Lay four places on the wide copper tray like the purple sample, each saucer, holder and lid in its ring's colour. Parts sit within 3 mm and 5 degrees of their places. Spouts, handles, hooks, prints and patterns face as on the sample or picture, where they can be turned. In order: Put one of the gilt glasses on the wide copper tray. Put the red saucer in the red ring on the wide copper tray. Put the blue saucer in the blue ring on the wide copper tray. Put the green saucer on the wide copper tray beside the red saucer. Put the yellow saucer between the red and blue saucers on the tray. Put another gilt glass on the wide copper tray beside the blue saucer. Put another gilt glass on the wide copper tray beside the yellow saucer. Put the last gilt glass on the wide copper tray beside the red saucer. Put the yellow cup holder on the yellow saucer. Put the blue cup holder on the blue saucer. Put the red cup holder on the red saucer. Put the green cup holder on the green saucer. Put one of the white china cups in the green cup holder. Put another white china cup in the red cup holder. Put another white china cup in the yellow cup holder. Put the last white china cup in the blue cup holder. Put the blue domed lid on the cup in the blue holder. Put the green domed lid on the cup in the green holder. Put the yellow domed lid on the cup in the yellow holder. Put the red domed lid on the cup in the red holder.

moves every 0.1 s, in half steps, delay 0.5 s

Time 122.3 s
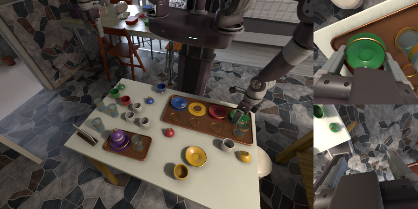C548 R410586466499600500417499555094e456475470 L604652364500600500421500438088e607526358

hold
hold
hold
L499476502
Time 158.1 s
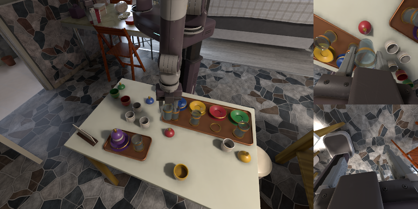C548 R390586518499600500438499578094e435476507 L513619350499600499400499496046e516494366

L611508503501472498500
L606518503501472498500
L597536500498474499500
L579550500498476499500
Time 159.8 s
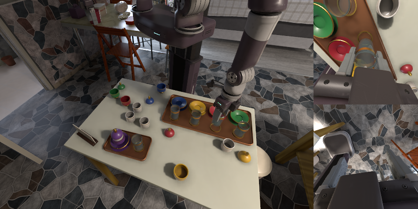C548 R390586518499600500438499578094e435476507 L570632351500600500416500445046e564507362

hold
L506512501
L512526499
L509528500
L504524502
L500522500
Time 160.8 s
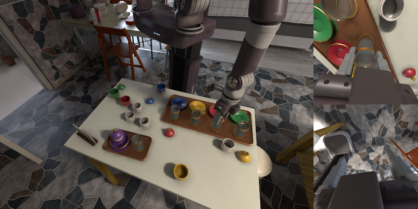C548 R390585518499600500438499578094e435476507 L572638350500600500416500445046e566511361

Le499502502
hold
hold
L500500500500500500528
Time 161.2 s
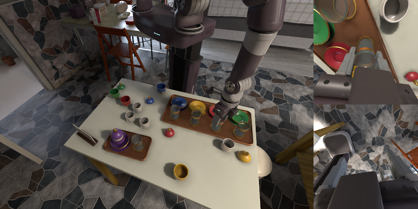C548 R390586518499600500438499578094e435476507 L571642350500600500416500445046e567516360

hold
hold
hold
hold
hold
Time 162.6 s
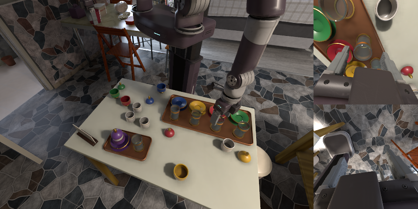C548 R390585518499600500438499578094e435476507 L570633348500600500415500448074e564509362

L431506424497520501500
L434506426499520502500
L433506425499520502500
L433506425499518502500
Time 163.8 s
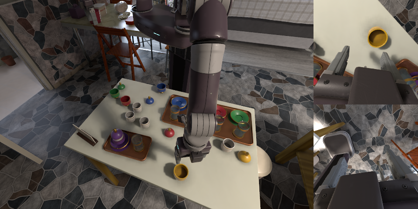C548 R390586518499600500438499578094e435476507 L527632301500600500401501488074e531522347

hold
L502504501
L504524502
L504544502
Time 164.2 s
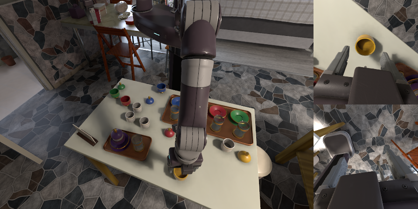C548 R390586518499600500438499578094e435476507 L522636295500600501400500494074e527531345

L504550502
L501544503
L501532503
L501522503
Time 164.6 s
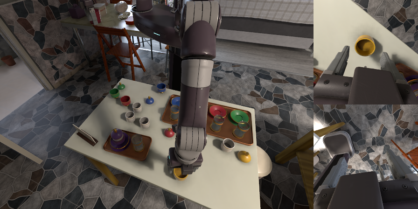C548 R390586518499600500438499578094e435476507 L522637295500600500400500494074e527532345

L501512503
hold
hold
hold
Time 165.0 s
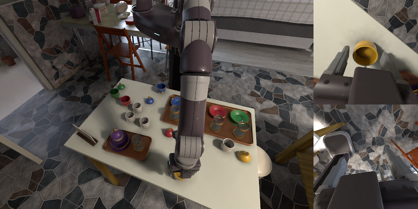C548 R390586518499600500438499578094e435476507 L522646295500600500400500494074e527541345

hold
hold
hold
hold
L501498503500500500472
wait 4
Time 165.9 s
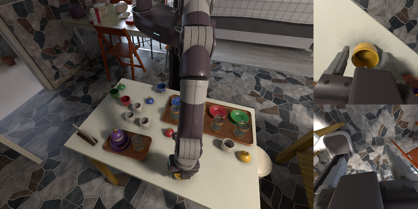C548 R390586518499600500438499578094e435476507 L522650295500600500400500494074e527545345

hold
L502476501500498500500
L503450504500496500500
L505424512500494500500
L510412528500490500500
L520418553500488500500
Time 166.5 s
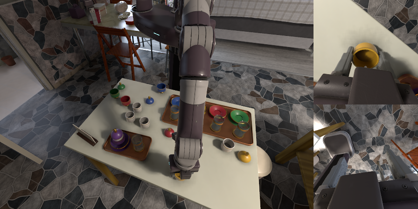C548 R390586518499600500438499578094e435476507 L522650295500600500400500494055e527545345

L528438577503488499500
L534462592503488499500
L538482598502488501500
L538490602502488501500
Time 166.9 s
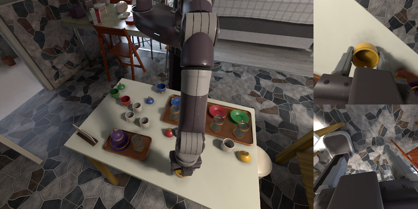C548 R390586518499600501438499578094e435476507 L522641296500600500400500491055e528534346

L539492603503488499500
L539494603501488498500
L539494603501488498500
L538492602502488501500
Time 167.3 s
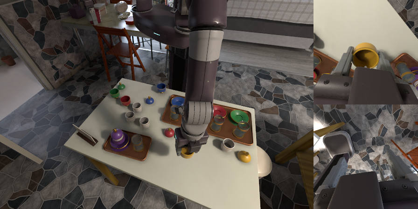C548 R390586518499600500438499578094e435476507 L528628311500600499402500483055e531513351

L538492602502488501500
L538494601501488498500
Re500502500 L538496602501488498500e542490515
L538498602500488500500e552496513
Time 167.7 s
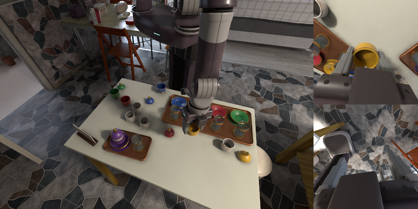C548 R390586518499600501438499578094e435476507 L536626333500600499404500474055e536504357

L535506599502488501500e554510517
L531528585503488499500e557538507
Re503500499 L524548568501488498500e555562499
L515552541501492498500
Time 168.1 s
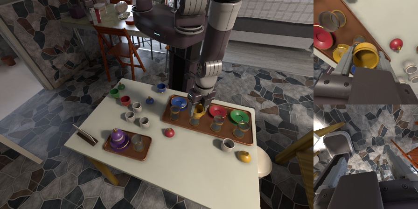C548 R390586518499600500438499578094e435476507 L544625355500600500406500465055e543499364

L507546517500494500500
L502526505
hold
L500498500
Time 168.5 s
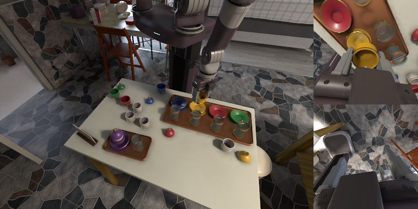C548 R390586518499600500438499578094e435476507 L552628376499600500410499457055e556502366

hold
hold
hold
hold
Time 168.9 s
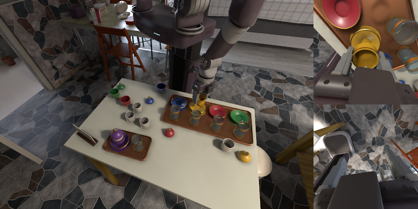C548 R390586518499600500438499578094e435476507 L554638381500600500412500452055e561513365

L501500498
hold
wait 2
L502518501
L503538504
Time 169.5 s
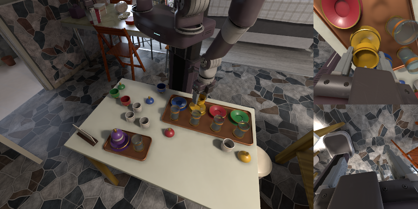C548 R390586518499600500438499578094e435476507 L554637381500600500412500452055e561513365

L501540503
L500532500
L500520500
L502510501
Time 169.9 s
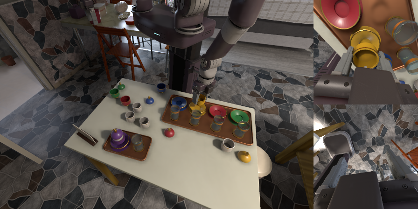C548 R390586518499600500438499578094e435476507 L554638381500600500412500452055e561513365

L502504501
hold
L500500500
hold
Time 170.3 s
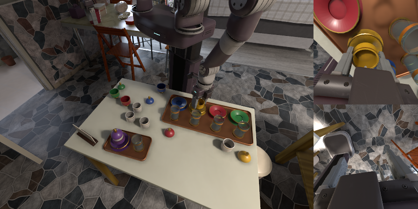C548 R390586518499600500438499578094e435476507 L554646381500600500412500452055e563522364

L500500500500500500519
hold
hold
hold
hold
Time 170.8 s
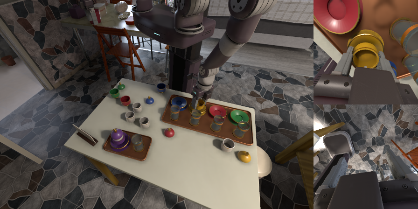C548 R390586518499600500438499578094e435476507 L555647381500600500412500452055e563524363

hold
L500478500
L498456499500502500500
L482440495500508500500
L461434489500514500500
L435450478500520500500
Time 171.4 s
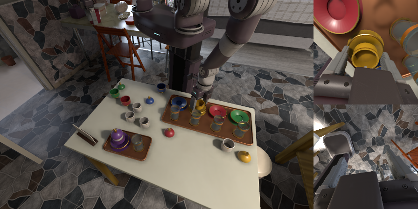C548 R390586518499600500438499578094e435476507 L555647381500600500412500452074e563524363

L413470471500522500500
L405486470500524500500
L403496471500524500500
L401500479499524502500
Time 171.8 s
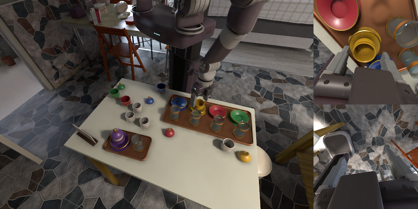C548 R390586518499600500438499578094e435476507 L554641381500600500411500454074e560515364

L402502490501524503500
L404504512501524503500
L407504529499522502500
L413502548499522502500
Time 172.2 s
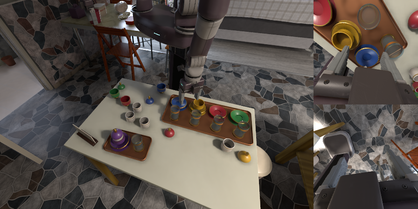C548 R390586518499600501438499578094e435476507 L536632375501600500405501469074e535506362

L421502563501524503500
L430504572501524503500
L436504577501524503500
L445502582501524503500
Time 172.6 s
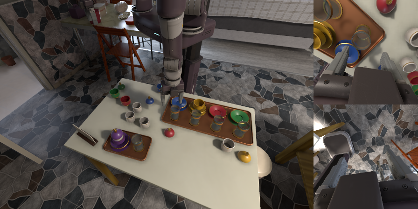C548 R390586518499600501438499578094e435476507 L514632374501600500401501487074e510506367

L450502585501522503500
L454504586501522503500
L458502582504522502500
L469502565504516502500
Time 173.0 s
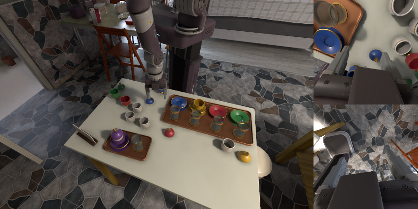C548 R390586518499600501438499578094e435476507 L495633386501600499400501504074e489507382

L480502544502512501500
L491500522
hold
hold
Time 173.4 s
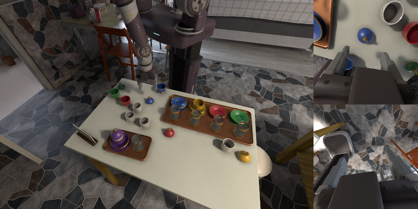C548 R390586518499600500438499578094e435476507 L483634405501600499402501521074e476508404

hold
B499500501
B491503507
B477508517
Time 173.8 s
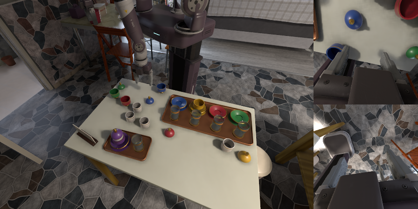C548 R390586518499600500438499578094e435476507 L478634416501600499405501530074e473508416

B464511525
L514496503 B458513529
B461512527
B473509519
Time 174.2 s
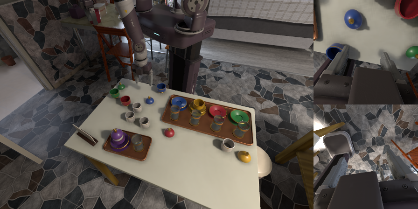C548 R390586518499600500438499578094e435476507 L478634416500600500405500530074e474508415

B489503508
hold
hold
hold
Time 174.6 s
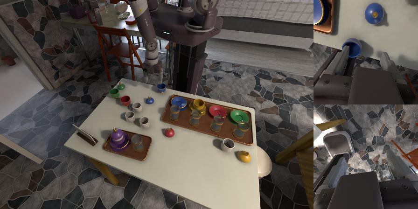C548 R401585515499600500433499574094e447475507 L496634419500600500403500524074e491508418

hold
hold
hold
hold
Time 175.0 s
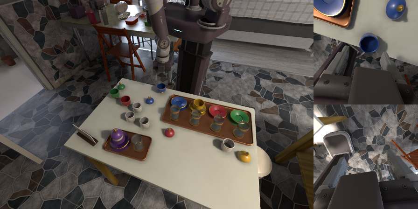C548 R406585513499600500430499572094e452476507 L504634421500600500402500520074e499508419

hold
hold
L499526497
L496554498
